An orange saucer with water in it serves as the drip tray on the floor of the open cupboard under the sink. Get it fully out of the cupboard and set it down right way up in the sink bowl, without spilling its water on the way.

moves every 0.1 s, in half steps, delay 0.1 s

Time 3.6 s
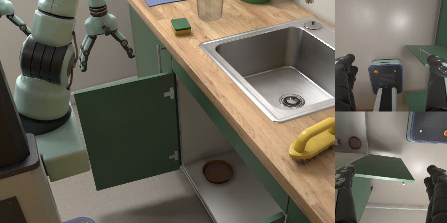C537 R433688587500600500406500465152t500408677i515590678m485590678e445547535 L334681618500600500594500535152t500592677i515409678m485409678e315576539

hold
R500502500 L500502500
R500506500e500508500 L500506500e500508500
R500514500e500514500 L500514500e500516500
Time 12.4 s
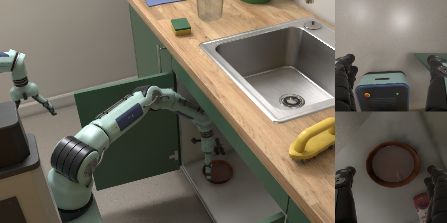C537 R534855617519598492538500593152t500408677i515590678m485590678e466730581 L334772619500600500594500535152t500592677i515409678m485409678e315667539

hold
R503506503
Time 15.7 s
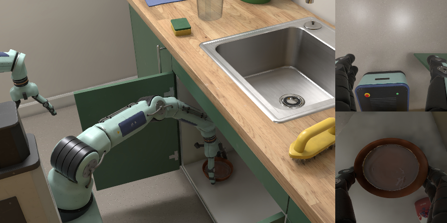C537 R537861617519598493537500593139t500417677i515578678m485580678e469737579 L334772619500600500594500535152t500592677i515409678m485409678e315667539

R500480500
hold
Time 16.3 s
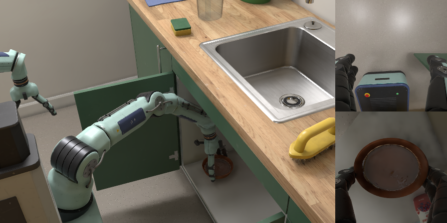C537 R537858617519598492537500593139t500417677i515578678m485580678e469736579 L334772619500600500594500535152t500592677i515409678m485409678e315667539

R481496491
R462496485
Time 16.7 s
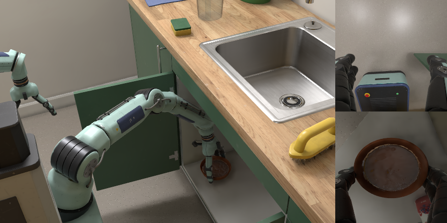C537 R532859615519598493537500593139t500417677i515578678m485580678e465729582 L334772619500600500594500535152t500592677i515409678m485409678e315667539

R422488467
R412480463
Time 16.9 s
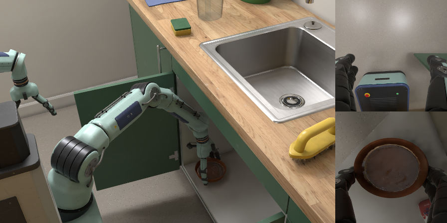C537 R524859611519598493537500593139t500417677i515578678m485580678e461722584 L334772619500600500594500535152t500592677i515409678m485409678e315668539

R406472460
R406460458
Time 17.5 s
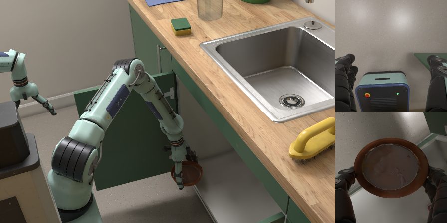C537 R495847598519598493537499593139t500417677i515578678m485580678e447696586 L334772619500600500594500535152t500592677i515409678m485409678e315668539

R422428464
R425424467
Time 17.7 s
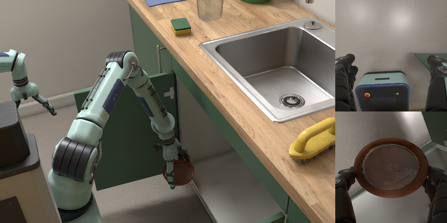C537 R487841594519598493537499593139t500417677i515578678m485580678e442688585 L334772619500600500594500535152t500592677i515409678m485409678e315668539

R429420468
R432414471
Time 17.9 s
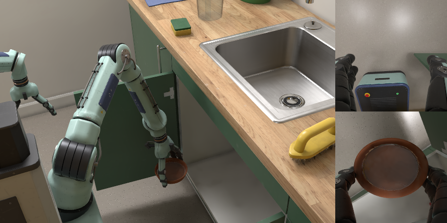C537 R477831590519598493537499593139t500417677i515578678m485580678e436679583 L334772619500600500594500535152t500592677i515409678m485409678e315668539

R438410470
R444410473
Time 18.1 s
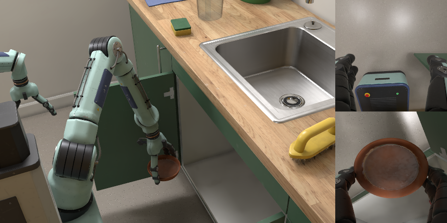C537 R472824587519598494537499593139t500417677i515578678m485580678e429670579 L334772619500600500594500535152t500592677i515409678m485409678e315668539

R448410474
R455410478
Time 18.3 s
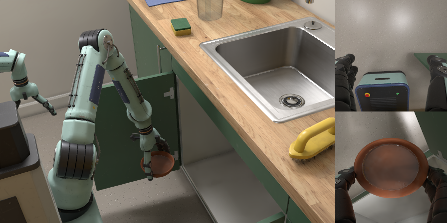C537 R466815584519598493537499593139t500417677i515578678m485580678e423661573 L334772619500600500594500535152t500592677i515409678m485409678e315668539

R461414481
R467418483
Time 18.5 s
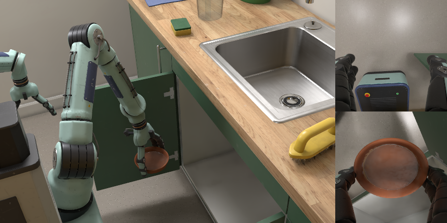C537 R461805582519598493537499593139t500417677i515578678m485579678e417653567 L334772619500600500594500535152t500592677i515409678m485409678e315668539

R472422486
R477424487
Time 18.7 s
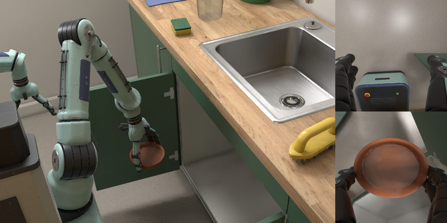C537 R458797580518598493537499593139t500417677i515578678m485579678e412647561 L334772619500600500594500535152t500592677i515409678m485409678e315668539

R480424490e454458447
R483426489e457462447
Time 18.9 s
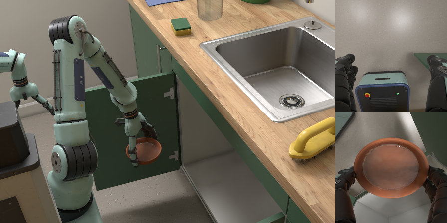C537 R455789579518598493537500593139t500417677i515578678m485579678e408642554 L334772619500600500594500535152t500592677i515409678m485409678e315667539

R484426491e462466441
R488426489
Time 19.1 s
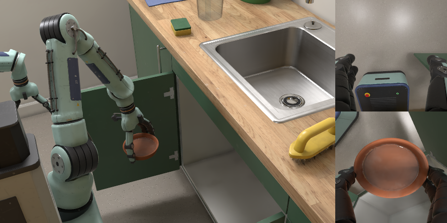C537 R453782577518598493537500593139t500417677i515578678m485579678e404638548 L334772619500600500594500535152t500592677i515409678m485409678e315667539

R490422491
R494422492e459478444
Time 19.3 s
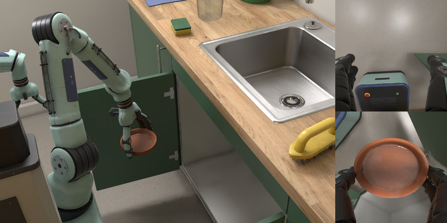C537 R452774576518598493537500593139t500417677i515578678m485579678e401634540 L334772619500600500594500535152t500592677i515409678m485409678e315667539

R495418493e441488452
R498404493e441490446
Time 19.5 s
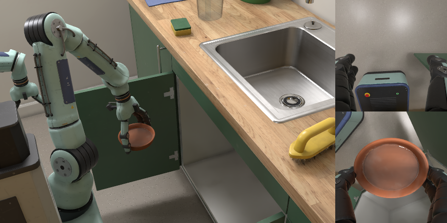C537 R452766575518598493537500593139t500417677i515578678m485579678e396632534 L334772619500600500594500535152t500592677i515409678m485409678e315667539

R504394493e453488438
R511390494e468490441
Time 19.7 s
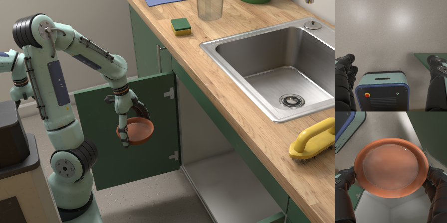C537 R451756574518598493537500593139t500417677i515578678m485579678e391631527 L334772619500600500594500535152t500592677i515409678m485409678e315667539

R517388496
R522386496
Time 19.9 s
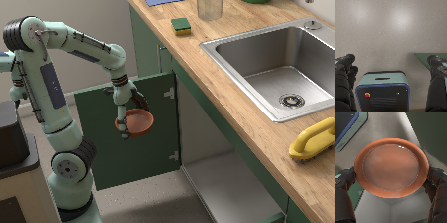C537 R453745573518598493537500593139t500417677i515578678m485579678e388630521 L334772619500600500594500535152t500592677i515409678m485409678e315667539

R527388497
R533390500i500484503m500482503
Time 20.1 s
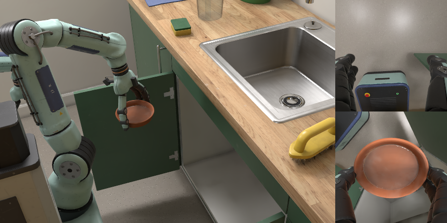C537 R455733573518598493537499593139t500417677i515578678m485579678e387629517 L334772619500600500594500535152t500592677i515409678m485409678e315667539

R538392500
R541394500
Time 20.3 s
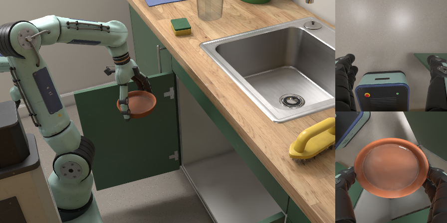C537 R458722573518598493537500593139t500417677i515578678m485579678e388628515 L334772619500600500594500535152t500592677i515409678m485409678e315667539

R538402500
R534416498
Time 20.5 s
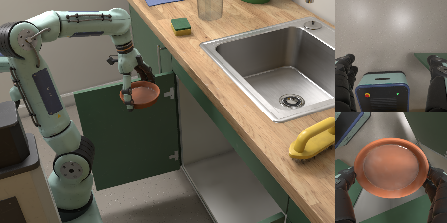C537 R463712572518598493537500593139t500417677i515578678m485579678e390628514 L334772619500600500594500535152t500592677i515409678m485409678e315667539

R528434499
R517454499
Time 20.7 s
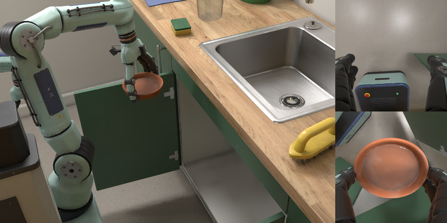C537 R466704572518598493537500593139t500417677i515578678m485579678e392627514 L334772619500600500594500535152t500592677i515409678m485409678e315667539

R508472500
R503486500
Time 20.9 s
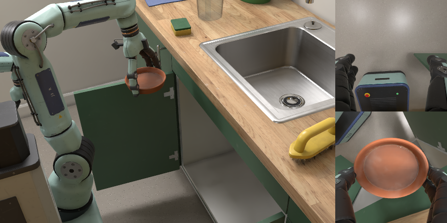C537 R468700572518598493537500593139t500417677i515578678m485579678e393627514 L334772619500600500594500535152t500592677i515409678m485409678e315667539

hold
hold
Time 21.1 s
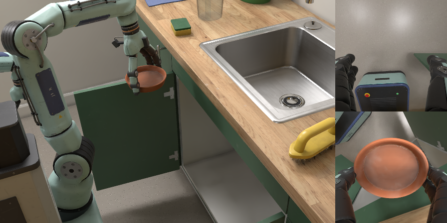C537 R468700572518598493537500593139t500417677i515578678m485579678e393627514 L334772619500600500594500535152t500592677i515409678m485409678e315667539

hold
R500494500
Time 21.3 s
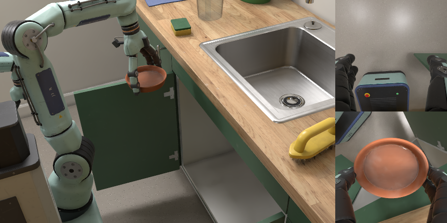C537 R468700572518598492537500593139t500417677i515578678m485579678e393627514 L334772619500600500594500535152t500592677i515409678m485409678e315667539

hold
hold
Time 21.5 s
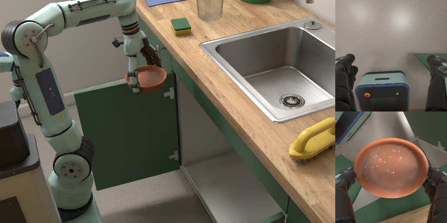C537 R468700572519598492537500593139t500417677i515578678m485579678e393627514 L334772619500600500594500535152t500592677i515409678m485409678e315667539

hold
R499486499e501490496 L500490500e500490500
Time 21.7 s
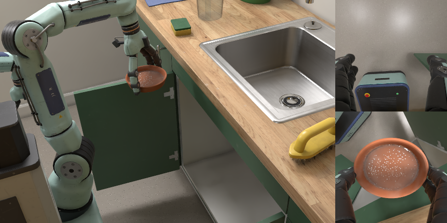C537 R468700572519598492537500593139t500417677i515578678m485579678e393627514 L334772619500600500594500535152t500592677i515409678m485409678e315667539

R499470499e501476496 L500476500e500476500
R499454499e500462497 L499460499e499462499
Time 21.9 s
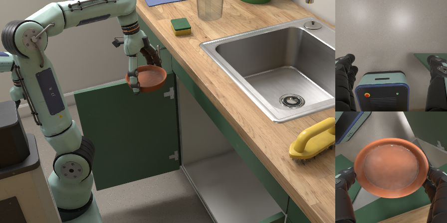C537 R468698572519598492537500593139t500417677i515578678m485579678e393625514 L334771619500600500594500535152t500592677i515409678m485409678e315665539

R499444501e501458499 L499450499e500454497
R500442500e501458499 L500446500e500454497
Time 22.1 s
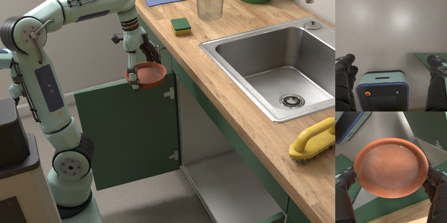C537 R468693572519598492537500593139t500417677i515578678m485579678e393620514 L334766619500600500594500535152t500592677i515409678m485409678e315660539

R500450500e500458500 L500452500e501458499
R499456499e500458500 L500458500e500458500
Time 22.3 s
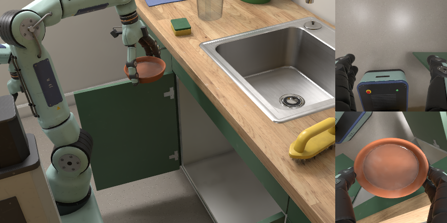C537 R468688572519598493537500593139t500417677i515578678m485579678e393616514 L334760619500600500594500535152t500592677i515409678m485409678e315655539

R499454499e499458499 L500458500e500458500
R500454500e499458499 L499460499e500458500
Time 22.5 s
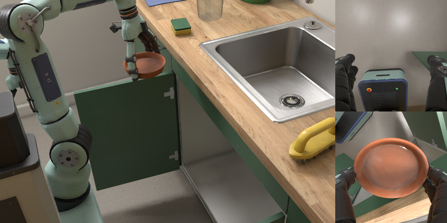C537 R468684572518598492537500593139t500417677i515578678m485579678e393612513 L334756619500600500594500535152t500592677i515409678m485409678e315651539

R500456500e500458500 L499462499e499460501
R500468500e500458500 L500472500e499464504
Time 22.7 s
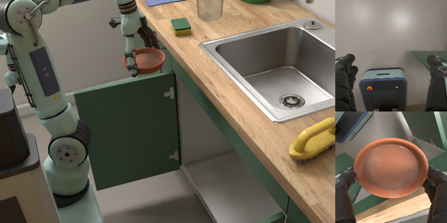C537 R468679572519598493537500593139t500417677i515578678m485579678e393607514 L334751618500600500594500535152t500592677i515409678m485409678e315646539

R499482499
hold
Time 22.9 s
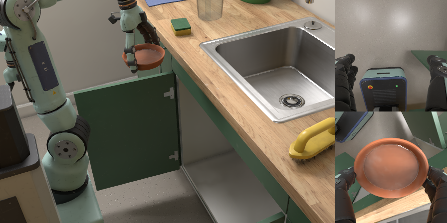C537 R468676572519598492537500593139t500417677i515578678m485579678e393604514 L334749619500600500594500535152t500592677i515409678m485409678e315644539

hold
hold
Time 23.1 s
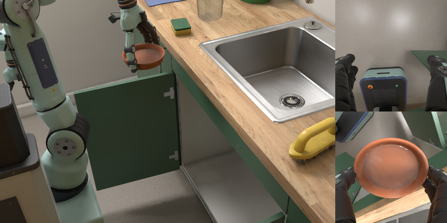C537 R468677572518598492537500593139t500417677i515578678m485579678e393604514 L334749619500600500594500535152t500592677i515409678m485409678e315644539

hold
hold
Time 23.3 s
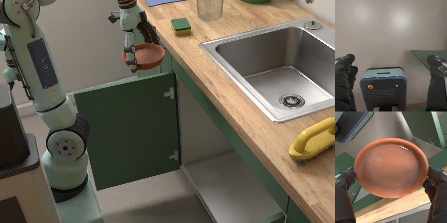C537 R468677572519598492537500593139t500417677i515578678m485579678e393604514 L334749619500600500594500535152t500592677i515409678m485409678e315644539

R507492498
R518488498
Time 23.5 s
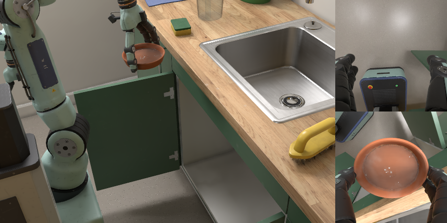C537 R468677572519598492537500593139t500417677i515578678m485579678e393604514 L334749619500600500594500535152t500592677i515409678m485409678e315644539

R538482497
R556476495
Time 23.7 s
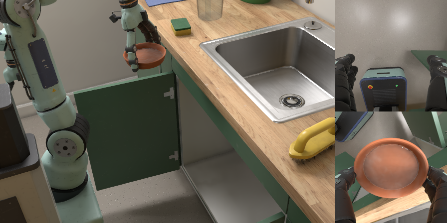C537 R471676572518598492537500593139t500417677i515578678m485579678e396604514 L334749619500600500594500535152t500592677i515409678m485409678e315644539

R576470491
R590466490
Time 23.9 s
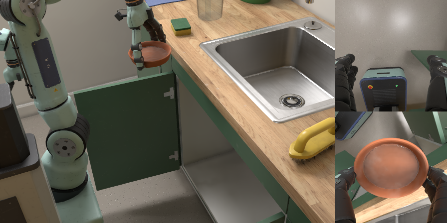C537 R478673571518598492537500593139t500417677i515578678m485579678e402603516 L334749619500600500594500535152t500592677i515409678m485409678e315644539

R600466491
R603468491
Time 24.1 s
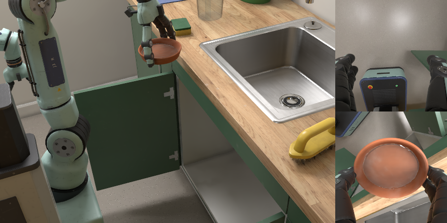C537 R488670570518598492537500593139t500417677i515578678m485579678e411603517 L334749619500600500594500535152t500592677i515409678m485409678e315644539

R604470492e595504503
R604470492501498499500e602510495
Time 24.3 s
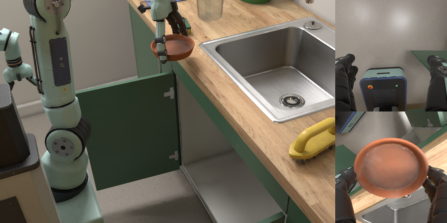C537 R499667569518598492537501593139t500417677i515578678m485579678e421604518 L334749619500600500594500535152t500592677i515409678m485409678e315644539

R606474494
R603480497
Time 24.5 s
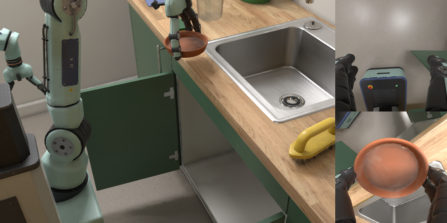C537 R511665569518598493537500593139t500417677i515578678m485579678e433605517 L334749619500600500594500535152t500592677i515409678m485409678e315644539

R598486497
R590488496
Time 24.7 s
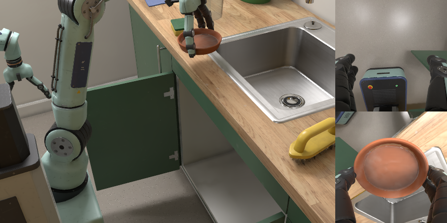C537 R522663569518598493537500593139t500417677i515578678m485579678e445609516 L334749619500600500594500535152t500592677i515409678m485409678e315644539

R586490497
R588496499
